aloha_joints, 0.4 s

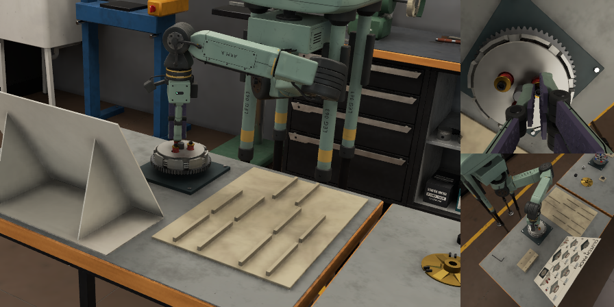R joints -52 105 71 118 68 100 -20, 615 -72 95, 0 0 -100, -77 -63 0, 5. Torso joints 604. Base. Camera 1826 771 655, -80 -45 -38, -51 86 5
[-0.900, 1.830, 1.234, 2.056, 1.182, 1.737, -0.346, 0.04, 0.604, 0.000, 0.000, 0.000]

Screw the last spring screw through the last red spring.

[-0.890, 1.816, 1.228, 2.051, 1.187, 1.751, 0.646, 0.00, 0.603, 0.000, 0.000, 0.000]
